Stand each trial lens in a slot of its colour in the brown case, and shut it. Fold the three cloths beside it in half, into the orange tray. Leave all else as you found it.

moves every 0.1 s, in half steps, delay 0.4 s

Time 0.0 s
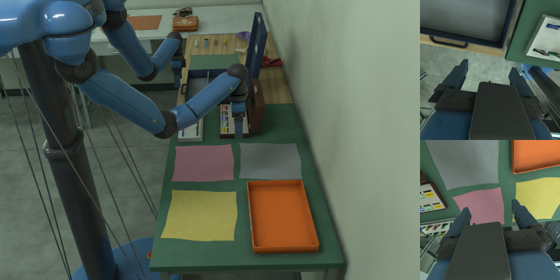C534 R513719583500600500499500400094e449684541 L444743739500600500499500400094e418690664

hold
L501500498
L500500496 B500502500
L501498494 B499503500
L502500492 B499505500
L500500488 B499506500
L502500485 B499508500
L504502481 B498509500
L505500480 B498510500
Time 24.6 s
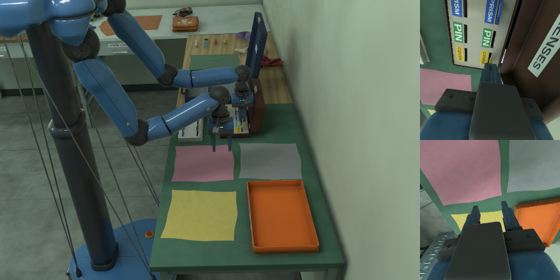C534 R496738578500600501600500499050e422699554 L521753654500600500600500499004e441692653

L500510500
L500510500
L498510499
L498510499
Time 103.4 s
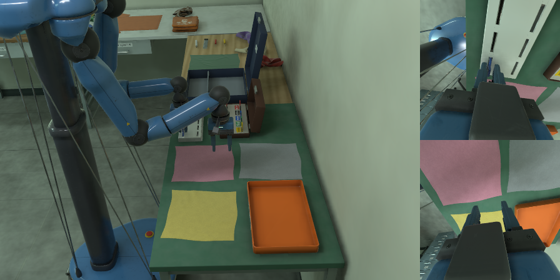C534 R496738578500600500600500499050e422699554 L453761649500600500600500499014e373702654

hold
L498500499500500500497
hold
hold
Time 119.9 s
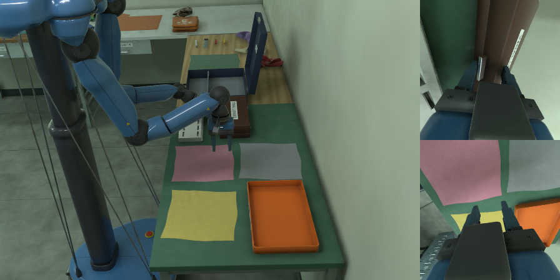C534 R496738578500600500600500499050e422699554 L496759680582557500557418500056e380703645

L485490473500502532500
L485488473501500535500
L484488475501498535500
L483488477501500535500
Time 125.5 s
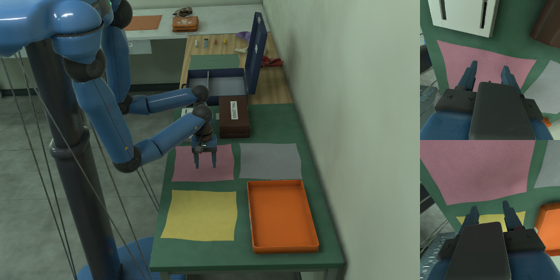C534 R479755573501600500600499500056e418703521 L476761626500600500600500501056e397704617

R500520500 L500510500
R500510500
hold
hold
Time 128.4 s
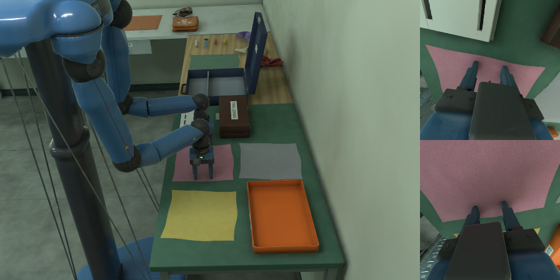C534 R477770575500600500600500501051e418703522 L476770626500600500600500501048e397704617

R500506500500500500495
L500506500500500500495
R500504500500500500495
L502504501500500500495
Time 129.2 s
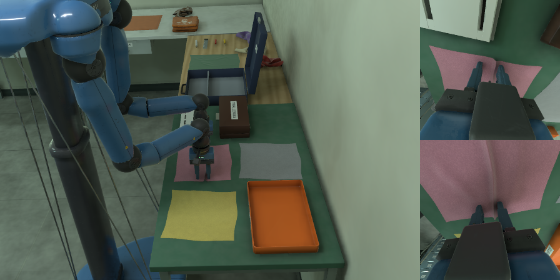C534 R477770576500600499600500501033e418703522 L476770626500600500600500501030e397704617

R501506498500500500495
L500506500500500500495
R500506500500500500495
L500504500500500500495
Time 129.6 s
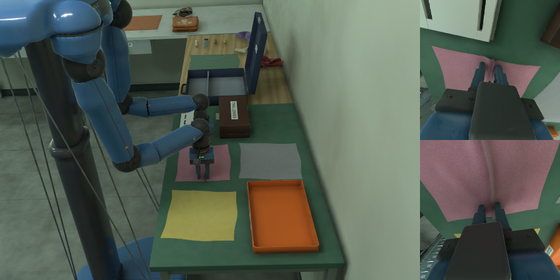C534 R477770576500600500600500501024e418703522 L476770626500600500600500501021e397704617

R500506500500500500495
L500504500499500502497
R501506498500500500497 L500506500
L500506500500500500497
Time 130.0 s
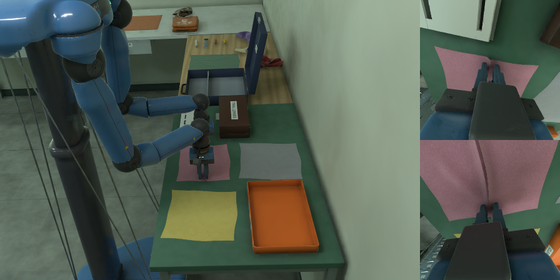C534 R477770576500600500600500501016e418703522 L476770626500600500600500501012e397704617

R501506498500500500497
L499504502
R500506500500500500497
L499506502499500502497
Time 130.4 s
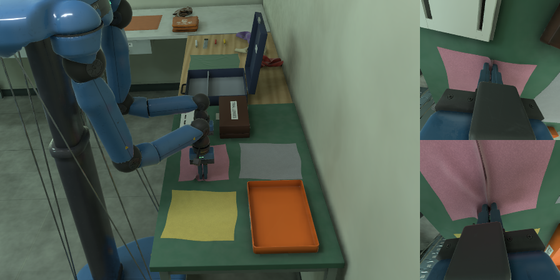C534 R477770576500600500600500501008e418703522 L476770626500600500600500501003e398704617

hold
R500506500500500500505
L499506502500500500505
hold
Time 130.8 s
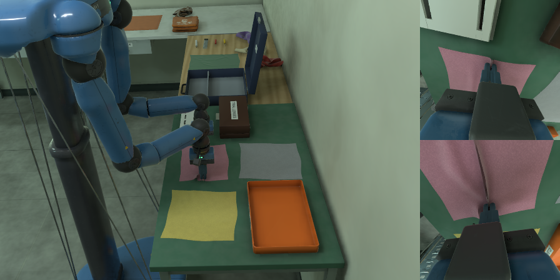C534 R477770576500600500600500501002e418703522 L476770626500600500600500501002e397704617

hold
hold
hold
hold
hold
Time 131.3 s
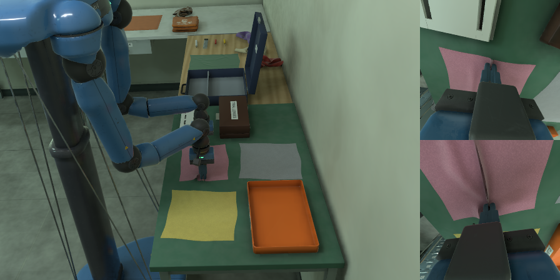C534 R477770576500600500600500501002e418703522 L476770626500600500600500501002e397704617

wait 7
R500500500 L499500502500500500500
R500492500499500497500 L499494502
R500482500 L500482500499500497500
R499472497500500496500 L500470500500500496500
R497464496499500493500 L498462499499500493500
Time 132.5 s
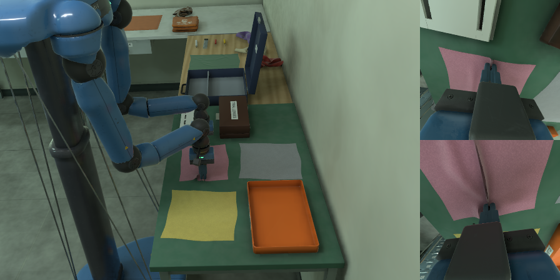C534 R477770576500600500600500501002e418703522 L476770626500600500600500501003e397704617

R498458499499500493500 L498456499500500491500
R498454499499500493500 L499454502500500491500
R500452500499500493500 L502454501499500493500
R503452499499500493500 L503452499501500494500
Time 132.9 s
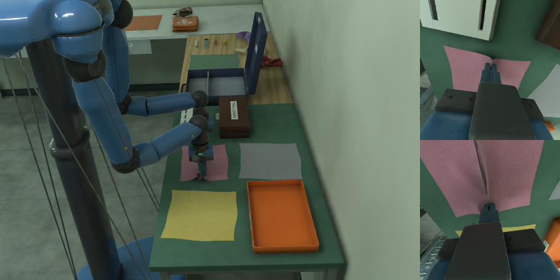C534 R477765576504600500600496501002e417703521 L476765626503600500600497501003e396704617

R505454498499500490500 L504452500502500492500
R509454496500500488500 L508454498500500488500
R513454493499500486500 L515456494500500484500
R518458492499500481500 L520458493501500482500
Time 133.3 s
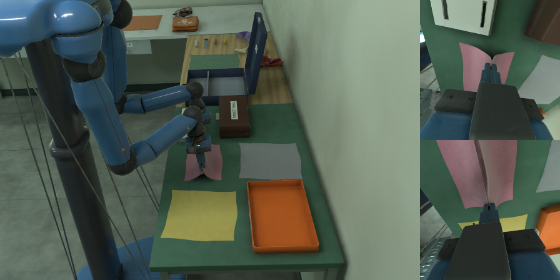C534 R477755576509600500600491501002e415704519 L476755626510600499600490501003e392703617

R523460492500502479500 L524460493500500479500
R525462491501502478500 L527464492499500477500
R526466490498500478500 L528466491501500478500
R524472490499500481500 L525470491501502482500
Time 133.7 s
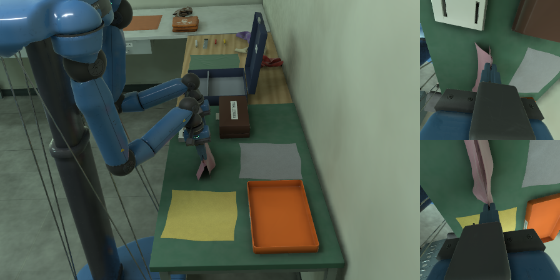C534 R479744575520598500598480501002e414704519 L479745625519598500598481501003e390703617

R520476493500500484500 L520476493500502484500
R515482494500500488500 L514482496500500488500
R509488496499502493500 L510488499499500493500
L505494498500500496500
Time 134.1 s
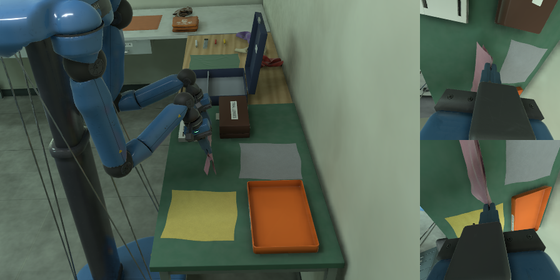C534 R485736573535594500594465500002e412704517 L485736623535594500594465500003e387702617

R500498500 L502498501
hold
hold
hold
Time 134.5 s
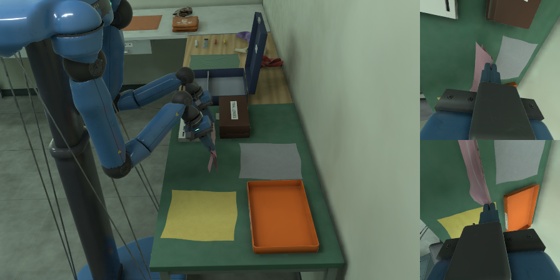C534 R488733572542591500591458500002e411704516 L488733622542591499591458500003e386702617

hold
hold
hold
R505500496 L505498496
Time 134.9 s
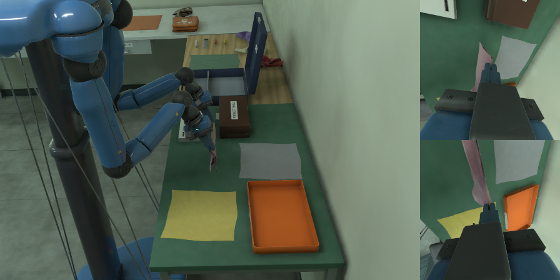C534 R487733572542591500591458500002e411704516 L488733622542591500591458500003e386702617

R508498491499500497500 L508498491
R511498488 L511498488499500497500
R513498484499500497500 L514498487
R515498481 L516498484499500497500
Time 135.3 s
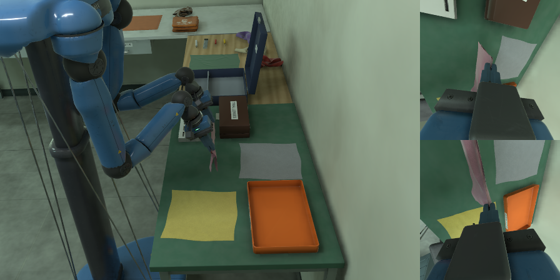C534 R488733572542591500591458500002e411704516 L488733622542591500591458500003e386702617

R519498478500500496500 L519498478502500497500
R523498476500500496500 L521498475500500496500
R523496472500500496500 L525496472500500496500
R527496469500500496500 L528494470500500496500
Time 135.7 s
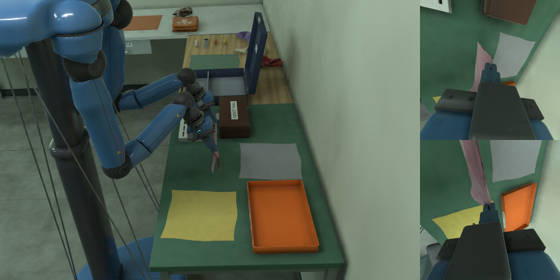C534 R490732569544590500590456500002e411704516 L491732619544590499590456500003e388702618

R531496465498500495500 L530496466498500495500
R535494462499500493500 L534496464499500493500
R536494460499502493500 L535496462501500494500
R538494457499502493500 L540494458501502494500
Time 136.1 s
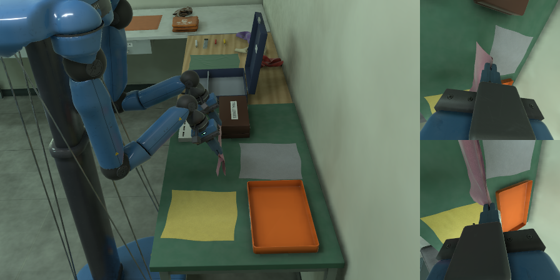C534 R495732563546589500589454500002e410704514 L496732613546589500589454500003e392703620

R542494454499500493500 L542494454499502493500
R542494453499500493500 L542494454499500493500
R543494451498500492500 L544494454499500493500
R543496451499500490500 L545494452499500493500
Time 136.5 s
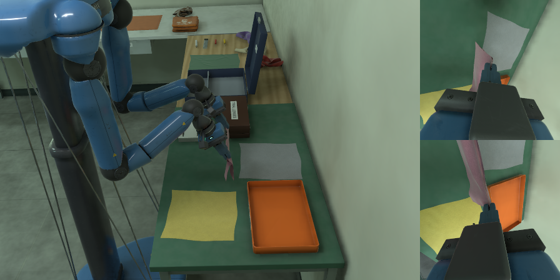C534 R503731555550587500587450499002e410704513 L503731605550587500587450500003e398704620

R543496451500502491500 L545496452499500493500
R543496451499502493500 L544496454499500493500
R543496451499500493500 L544496454499500493500
R542496453498500495500 L544498454499500493500
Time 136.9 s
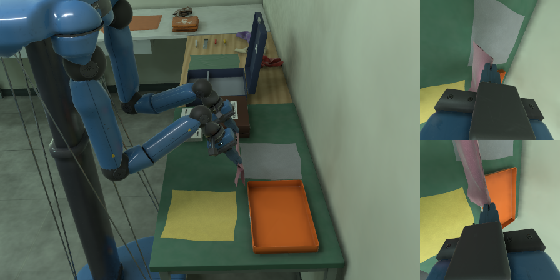C534 R513730544555584500584445500002e411704513 L513730595555584500584445499003e407704618

R543496451498500495500 L543498451501500494500
R543498451500500496500 L544498454500500496500
R543500451500502496500 L544498454498500495500
R545500452498502495500 L544500454500500496500
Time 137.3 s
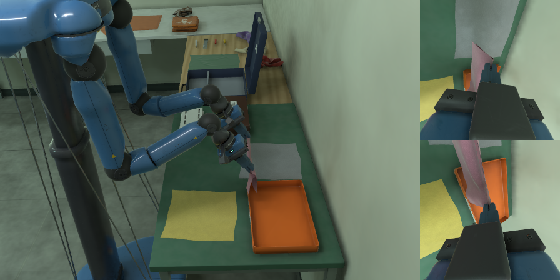C534 R523729533559581500581441499002e414704513 L523729584559581499581441500003e417704615

R545498452498500495500 L544500454500500496500
R543498451498500495500 L544500454500502496500
R543500451498500495500 L544500454500500496500
R542500453500500496500 L544500454500500496500
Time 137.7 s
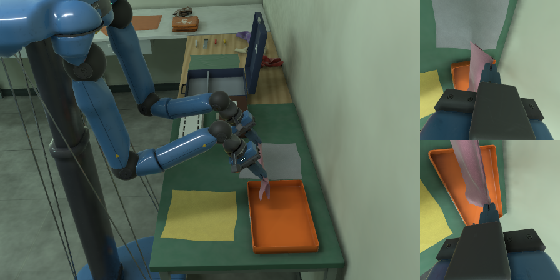C534 R533729523562579500579438499002e419703513 L533729573562578499578438500003e426702609

R544498454500500496500 L544500454498500495500
R544500454498502495500 L543500455498500495500
R542500454500502496500 L543500455500500496500
R539498455500500496500 L540500458500500496500
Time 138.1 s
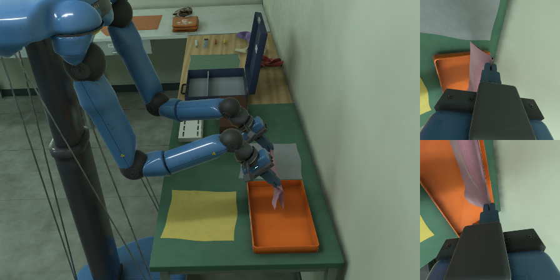C534 R543729512565576499576435500002e426702511 L544729562564576500576436500003e436698602

R537498459498500495500 L538500461500500496500
R534502464500500496500 L536502465500500496500
R530504466500500496500 L531502469
R526508471 L526510473499500497500
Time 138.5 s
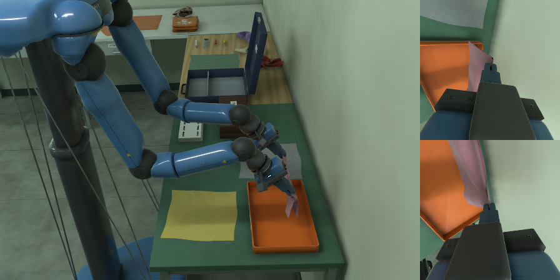C534 R553729502567574499574433499002e434700509 L554729552567574499574433500003e445693595

R521518479499500497500 L522518480499500497500
R514522487 L515524490
R506526494 L506526497499500497500
R503522499 L502524501
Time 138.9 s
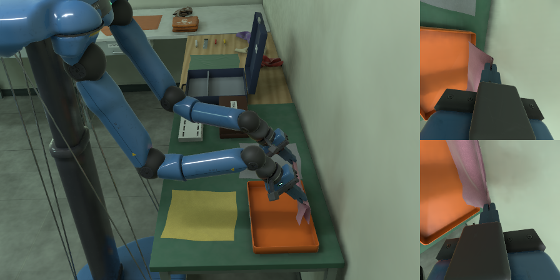C534 R561730494569572500572431499002e441697506 L561730544569572500572431500003e453686589

R502518501499500497500 L501522503
R500514500 L501516503
R500514500 L501512503501500498500
hold
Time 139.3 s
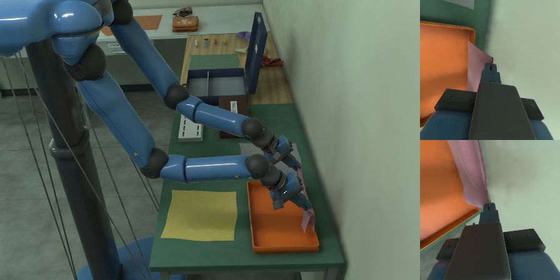C534 R563736491570572500572430500002e443696505 L564736542570571499571430500003e457683586

hold
hold
hold
hold
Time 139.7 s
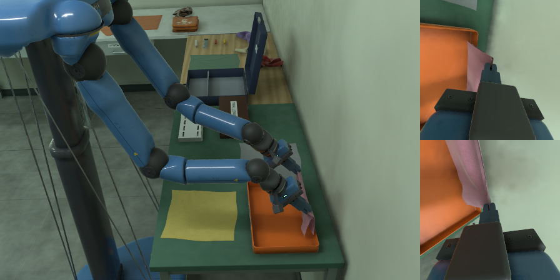C534 R564739491571571500571429500002e443696505 L564739542571570499570429500003e457682586

hold
L500500500
hold
R498500499
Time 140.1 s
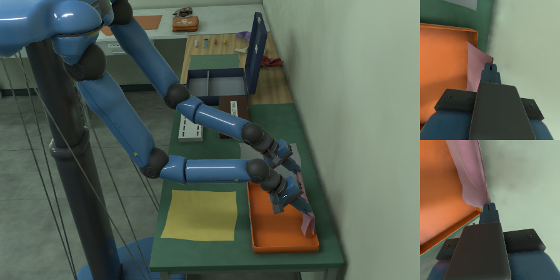C534 R564739491571571500571429500002e443696505 L564739542571571499571429500003e457682586

R498502499 L497500501
R496504500 L497504501
R494506499 L495508502
R493510501 L493510501
R491514500 L490514501
R488518500 L488518500
R487520499 L486518501
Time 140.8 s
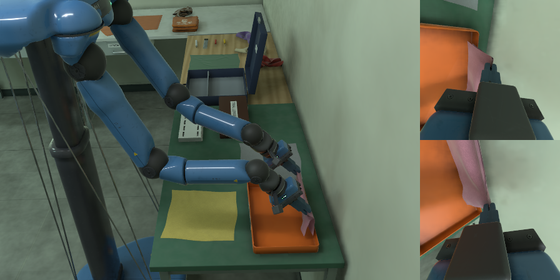C534 R563740491571571500571429500002e443696505 L564740542571571499571429500003e457682585

R484520500 L486520501
R484518500 L484520500
R482518499 L481518501
R482518499 L481516501
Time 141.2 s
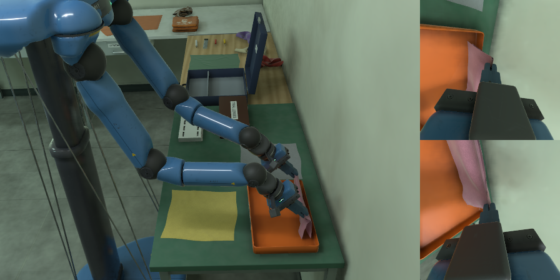C534 R561743491571571500571429500002e441697505 L562743542571571499571429500003e456683586

R481516501 L481516501
R479516500 L481516501
R479516500 L480516503
R481516501 L480516503
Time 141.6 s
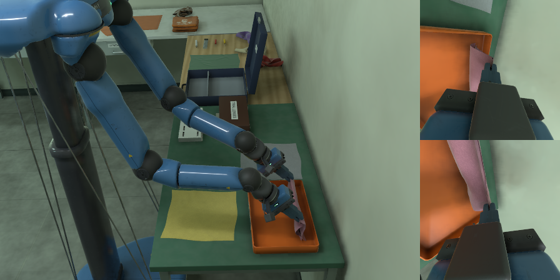C534 R557748491571571500571429500002e438698505 L558748542571571499571429500003e453685586

R481516501 L481516501
R480514498 L479516500
R480516498 L479516500
R479516500 L481516501
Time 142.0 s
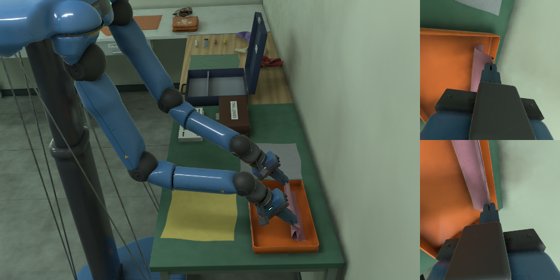C534 R553752492571571500571429500002e434700506 L554752542571571499571429500003e450687587

R479516500 L480516503
R479516500 L478516502
R479516500 L479516500
R480514498 L479514500
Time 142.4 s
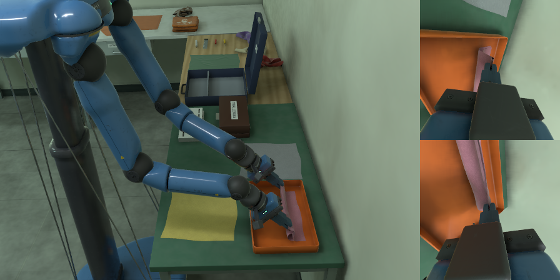C534 R549755492571571500571429500002e430701506 L549755542571570499570429500003e447689588

R479516500 L478516502
R479516500 L480516503
R479514500 L481514501
R481514501 L481514501
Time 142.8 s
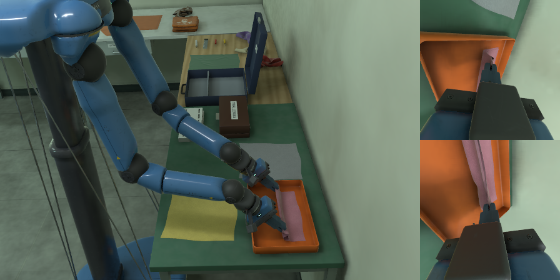C534 R544759492571571500571429500002e426702507 L545759542571570499570429500003e444691589

R482514499 L481514501
R485512498 L484512500
R487510499 L486510501
R488508500 L490508501
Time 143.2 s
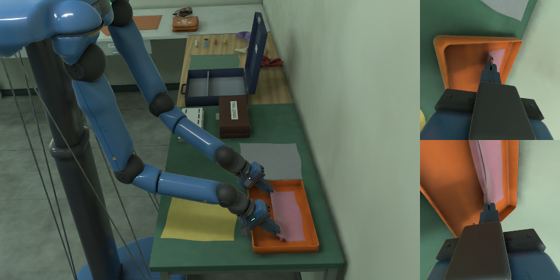C534 R540763492571571500571429500002e422703507 L540762542571571499571429500003e441693590

R493504501 L493506501
R496502500
R498500499 L497500501
hold
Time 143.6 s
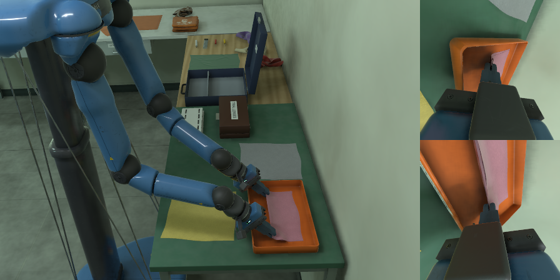C534 R536765492571571500571429500002e420703508 L537765542571571499571429500003e439694591

hold
R500500500500502500513 L500500500500500500513
hold
hold
R500498500
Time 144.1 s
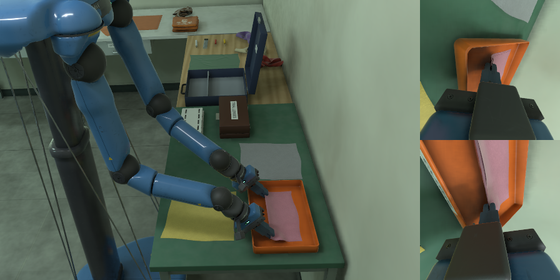C534 R536766492571571500571429500002e419703508 L536766542571571499571429500003e439694591

hold
L500498500
hold
hold
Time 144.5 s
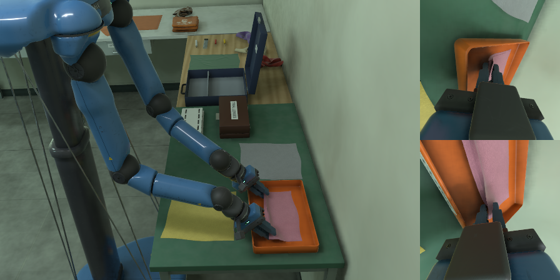C534 R536766492571571499571429499015e419703508 L536766542571571499571429500016e439694591

hold
R497496501 L497496501
R493492501 L493492501
R487488499 L488488500
R482486499 L484484500
R481480501 L479480500
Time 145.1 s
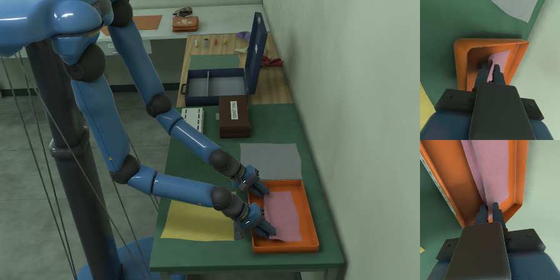C534 R536766492571571499571429499015e419703508 L536766542571571499571429500016e439694591

R480476503 L478478502
R478476502499500502500 L480476503501500503500
R481476501500500504500 L483474502500500504500
R483474502501500507500 L483474502501500507500
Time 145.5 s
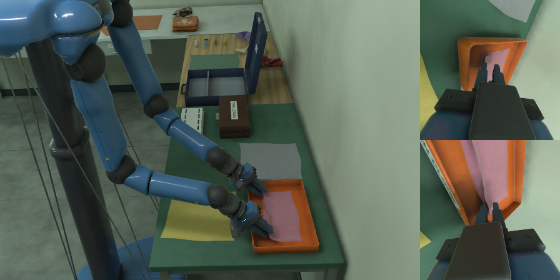C534 R533763492571571499571429499015e415704509 L533763542571571499571429500016e436696593

R485472503501500507500 L485474503500500509500
R485474503501500507500 L487474502500502509500
R485474503500500509500 L486474504501502507500
R486476504500500509500 L486474504501500507500
